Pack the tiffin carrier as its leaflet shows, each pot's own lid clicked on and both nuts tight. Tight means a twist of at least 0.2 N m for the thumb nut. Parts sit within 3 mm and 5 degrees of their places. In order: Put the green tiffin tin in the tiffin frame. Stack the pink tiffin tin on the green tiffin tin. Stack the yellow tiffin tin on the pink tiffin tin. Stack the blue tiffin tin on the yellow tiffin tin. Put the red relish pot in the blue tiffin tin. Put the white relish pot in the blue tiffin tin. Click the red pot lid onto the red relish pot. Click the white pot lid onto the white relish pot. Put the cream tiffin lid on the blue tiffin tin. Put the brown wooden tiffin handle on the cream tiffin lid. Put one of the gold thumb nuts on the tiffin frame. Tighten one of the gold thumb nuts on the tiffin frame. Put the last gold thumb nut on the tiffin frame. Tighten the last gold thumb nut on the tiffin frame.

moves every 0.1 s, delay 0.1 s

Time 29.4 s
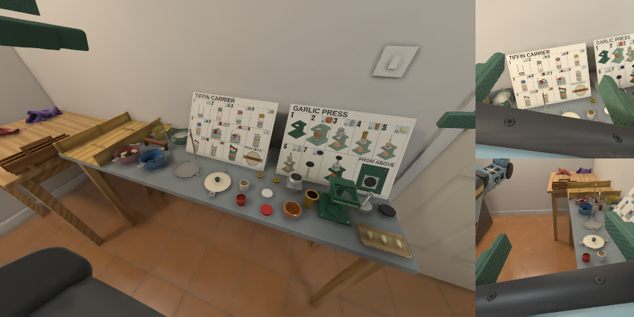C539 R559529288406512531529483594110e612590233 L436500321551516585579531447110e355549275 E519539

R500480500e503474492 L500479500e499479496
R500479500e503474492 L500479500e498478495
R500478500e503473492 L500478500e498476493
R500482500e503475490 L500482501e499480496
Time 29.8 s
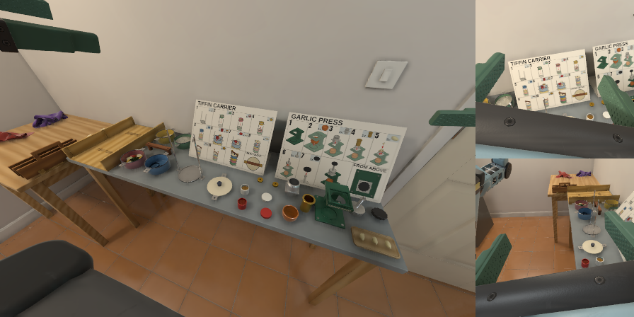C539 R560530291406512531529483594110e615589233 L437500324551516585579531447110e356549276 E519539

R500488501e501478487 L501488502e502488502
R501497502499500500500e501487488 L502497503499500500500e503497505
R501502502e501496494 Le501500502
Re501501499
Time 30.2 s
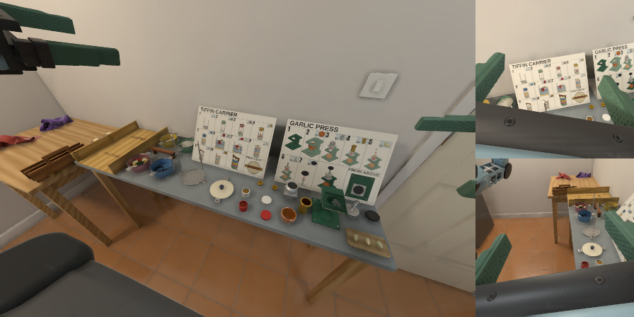C539 R562534295406513531529483594110e617588231 L438504328551516585579530447110e357552280 E519539

R499498499500500500500
hold
R500499500
B501501500
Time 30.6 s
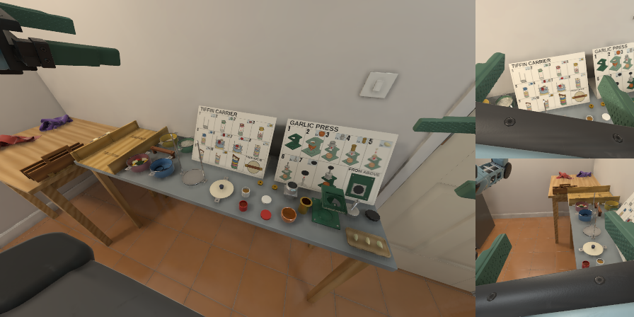C539 R561535295406513531529484594110e617588231 L438505328551516585579530447110e357551279 E519539

B502504500
B503507500
B504510499
B505512499
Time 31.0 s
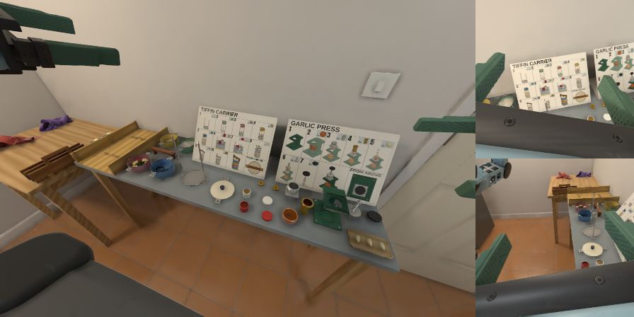C539 R561534295406513531529484594110e617588231 L438504328550516585579530447110e357551279 E519539

B507515499
B508518499
B509521499
B510524499
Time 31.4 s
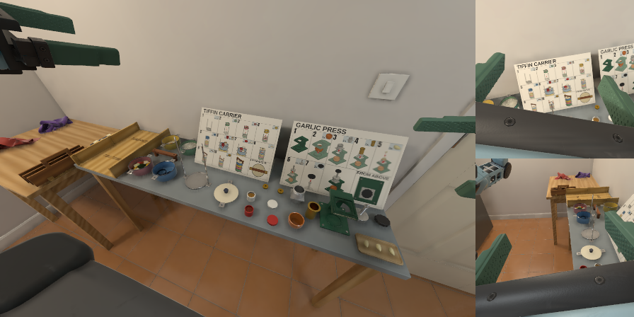C539 R561534295406513531529484594110e617588231 L438504328550516585579530447110e357551279 E519539

B512526499
B513528498
B513530498
B514532498
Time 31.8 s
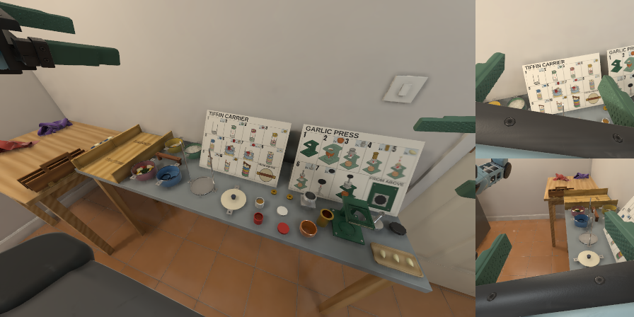C539 R561534295406513531529484594110e618588230 L438504328550516585579530447110e358551278 E519539

B515534499
B516536499
B516536498
B516537498
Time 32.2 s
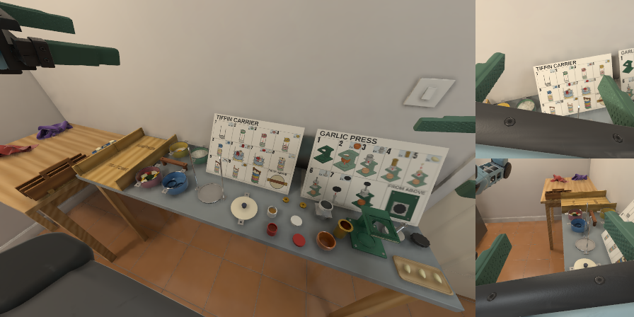C539 R561534295406513531529484594110e619588230 L438504328550516585579530447110e359551277 E519539

B517538498
B517539498
B517540498
B517539498
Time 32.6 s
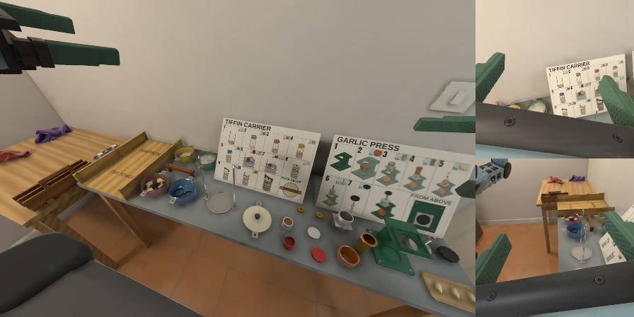C539 R561534295406513531529484594110e619588230 L438504328550517585579530447110e359551277 E519539

B518539498
B518539498
B517538498
B516538498
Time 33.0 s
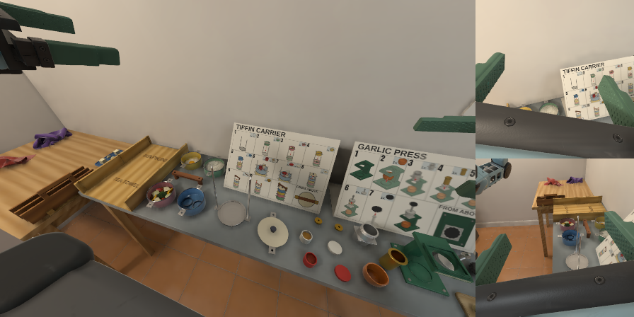C539 R561534295406513531529484594110e617588231 L438504328550516585579530447110e357551279 E519539

B516537498
B516536498
B515534498
B514533498
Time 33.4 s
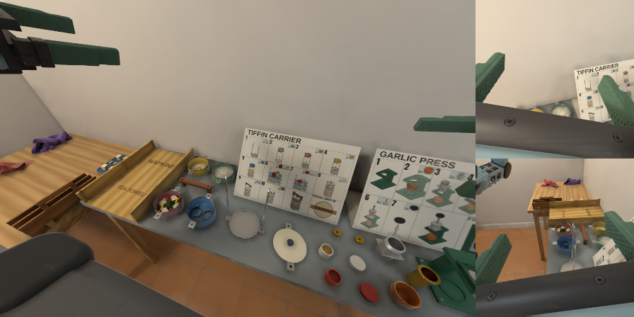C539 R561534295406513531529484594110e619588230 L438504328550516585579530447110e359551278 E519539

B514531498
B513529498
B512526499
B511524499
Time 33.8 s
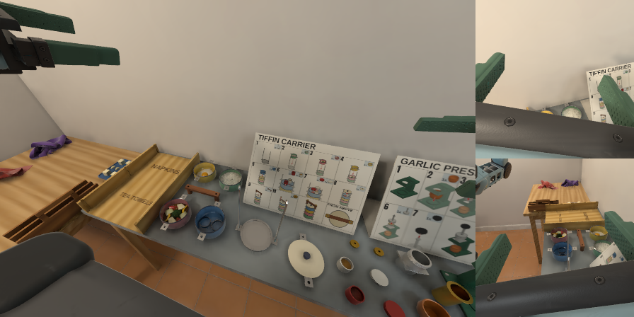C539 R562534295406513531529484594110e618588230 L438505328550516585579530447110e358551278 E519539

B509521499
B508519499
L500500499 B507516499
B506513499
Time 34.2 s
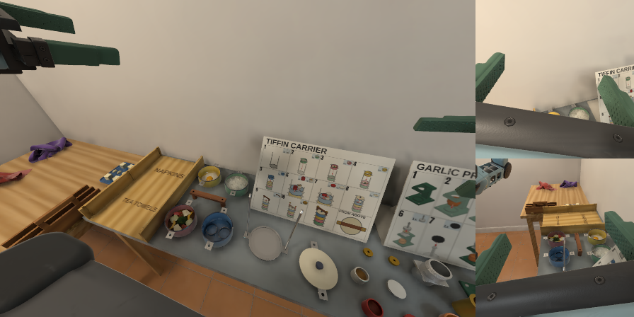C539 R561534295406513531529484594110e618588230 L438504328550516585579530447110e358551278 E519539

B505511499
B503508500
B502505500
hold
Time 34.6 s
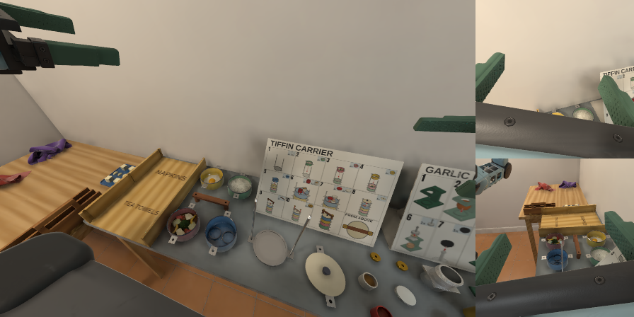C539 R561534295406513531529484594110e617588231 L438505328551516585579530447110e358551279 E519539

hold
hold
E490502
E465508
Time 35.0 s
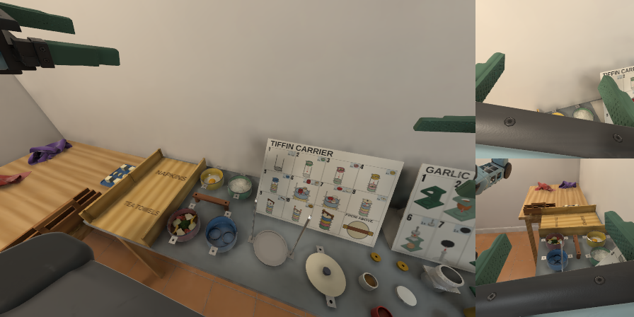C539 R561534295406513531529484594110e617588231 L438504328550516585579530447110e357551279 E519539

E434515
E412520
E410521
E431516
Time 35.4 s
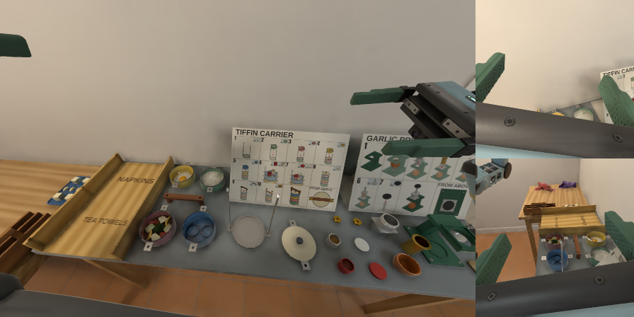C542 R541533312401513504502484599110e612587265 L414503310525516595591530471110e349550241 E503542

hold
hold
hold
hold
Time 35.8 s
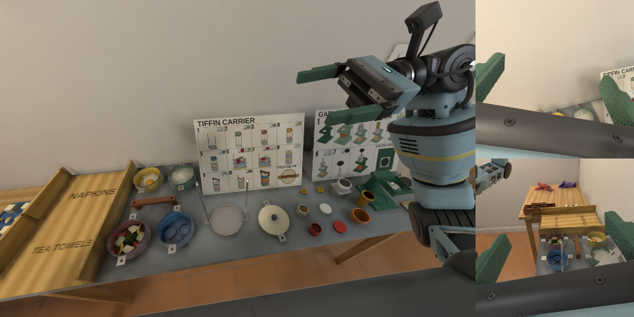C545 R526532319402513486484484597110e604586286 L401502294508516598595530488110e350549214 E493545

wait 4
L499502503500500499500
L497504508499500497500
L494507513498499496500e500505505
L492511518497499494500e501507508
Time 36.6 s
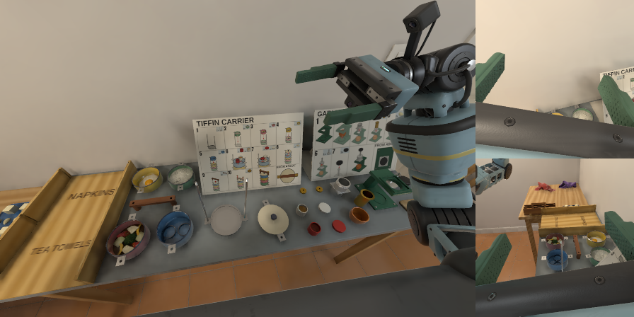C545 R525532319402513486484484597110e604586287 L400503295508517598595528488110e350550214 E493545

L491515523496499493500e501510511
L489520529495498492500e501512513
L489525533495498491500e502515514
L490530536494497490500e503516516
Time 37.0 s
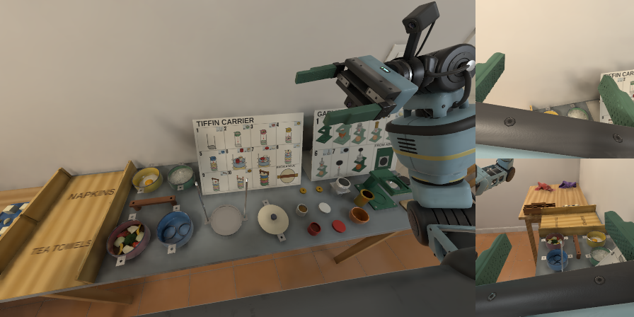C545 R525532319402513486484484597110e604586287 L396510305508522597598518488110e350554219 E493545

L491538540493497490500
L494544542492497491500
L497552543491497492500e507519520
L500556541491496493500e507518518
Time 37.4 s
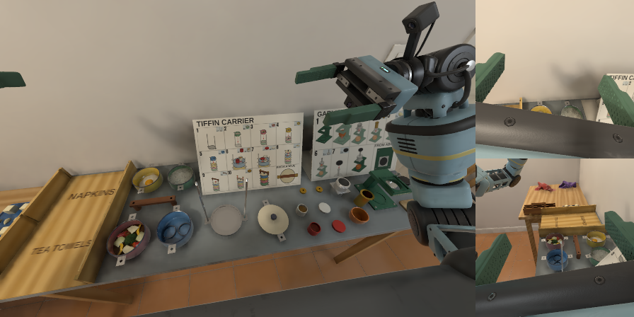C545 R525533319402513486484484597110e604586287 L392526323508531595600502491110e352562227 E493545

L504563539490496494500e509519519
L510568538489497495500e511520521
L514570534489498496500e512519520
L517571529490499498500e513519519
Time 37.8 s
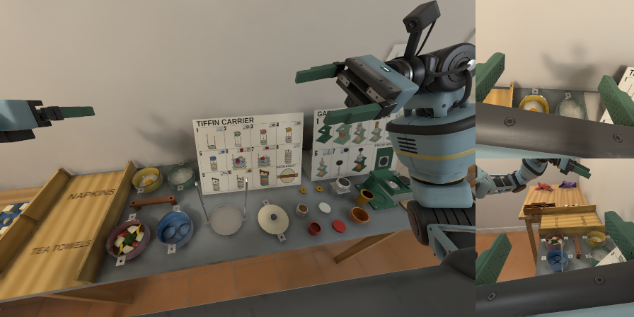C545 R525532319402513486484484597110e604586287 L393549338507542590600492496110e356570236 E493545

L520571523491499500500e513518518
L524570519491500501500e514517517
L525566514491500503500e514516516
L525562509492501503500e514514515
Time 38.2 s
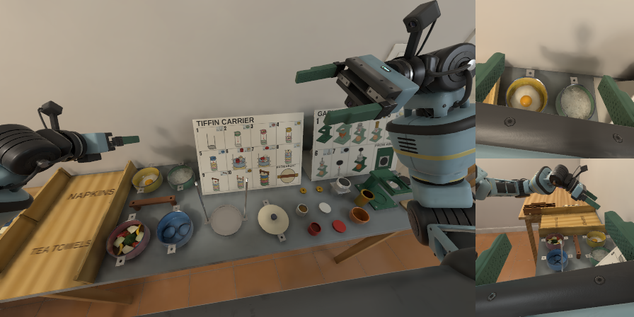C545 R525532319402513486484484597110e604586287 L402583352506557582599490499110e362578244 E493545

L524557505493502503500e512513512
L523551503495502504500e512511511
L520543500496502504500e511509509
L517536499496502503500e509508507
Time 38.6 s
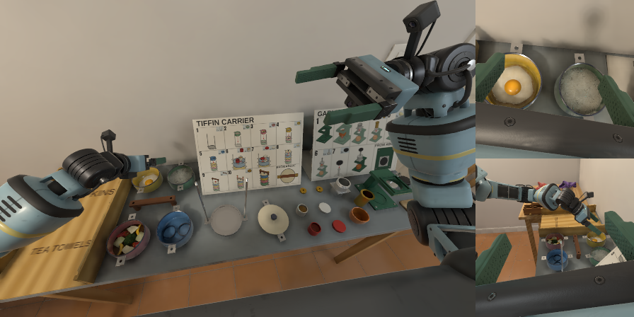C545 R525532319402513486484484597110e604586287 L412609355505565576600495498110e368584250 E493545

L514529498497502503500e507507506
L511520498498502502500e505505505
L506512499499501501500e503502503
L503506499499501501500
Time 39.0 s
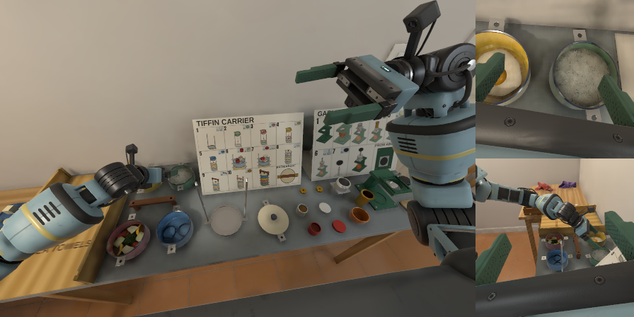C545 R525532319402513486484484597110e604586287 L419622354504569572600499495110e371587252 E493545

hold
L500500500500500500500
hold
L500500500
L500500500500500500460
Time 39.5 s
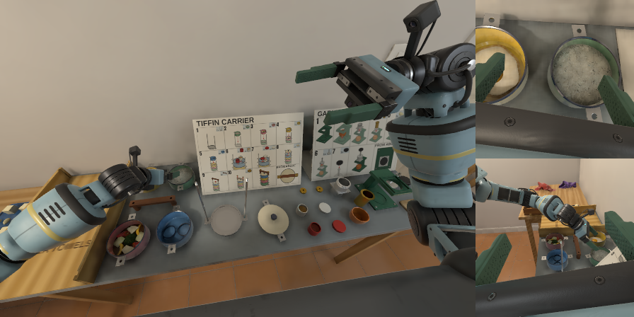C545 R525532319402513486484484597110e604586287 L419623354504569572600500495110e372587253 E493545

L500500500500500500460
L500500500500500500460
L500500500500500500460
L500500500500500500460
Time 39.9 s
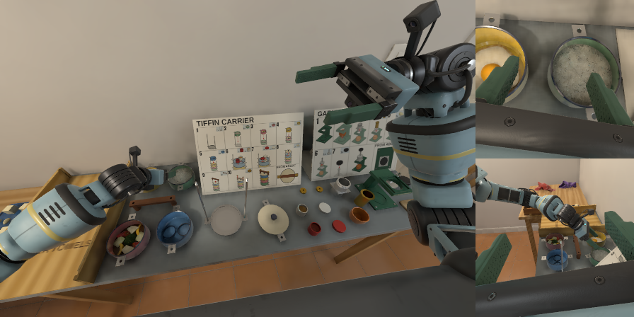C545 R525532319402513486484484597110e604586287 L419623354504569572600500495080e372587253 E493545

L500500500500500500462
hold
hold
hold
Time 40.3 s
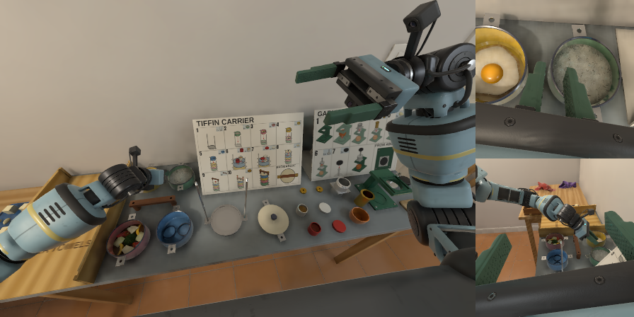C545 R525532319402513486484484597110e604586287 L419623354504569572600500495021e372587253 E493545

hold
L500505504
L500514511
L500519514
L500518513500499500500
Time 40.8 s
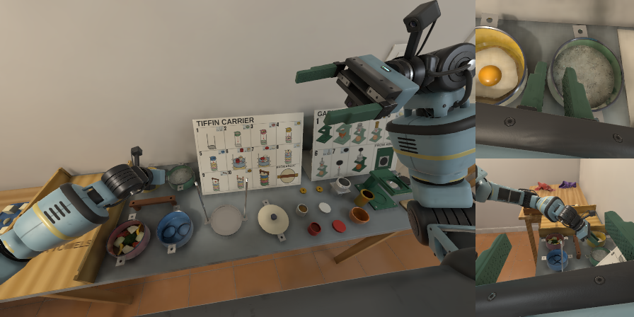C545 R525532319402513486484484597110e604586287 L419626356504569572600500495021e373588254 E493545

L500516511
L500514508
L500509505
L500504502
